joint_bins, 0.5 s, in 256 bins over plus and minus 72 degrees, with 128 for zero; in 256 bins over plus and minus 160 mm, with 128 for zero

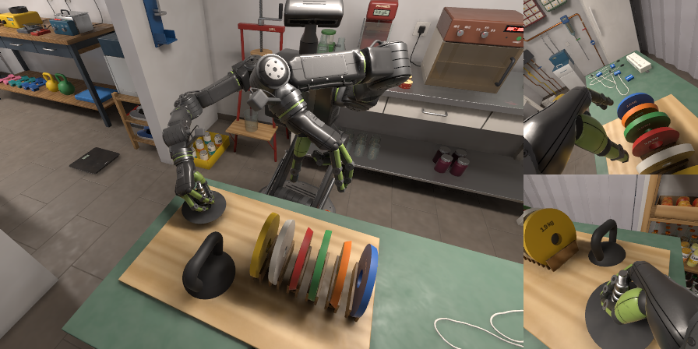R joints 70 30 -64 80 -96 52 -146, 593 -20 60, -18 59 -79, 95 31 1, 1, tips 19 41 122, 25 48 124, 7 65 124, -10 43 56, -22 41 51. L joints 129 19 -121 67 -94 115 -48, 563 283 279, 23 19 -96, 19 -97 -14, 84, tips 13 2 126, 24 -96 127, 5 -98 128, -9 -36 75, -19 -35 74. Torso joints 282. Base. Camera 941 396 637, -62 -41 -67, -54 84 -1

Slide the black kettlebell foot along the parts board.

127 128 128 130 127 127 129 0 128 128 128 128 128 128 128 126 127 128 128 128 128 128 128 128 128 128 128 128 128 128 255 129 131 127 128 124 127 128 128 127 128 128 126 127 127 126 128 128 128 128
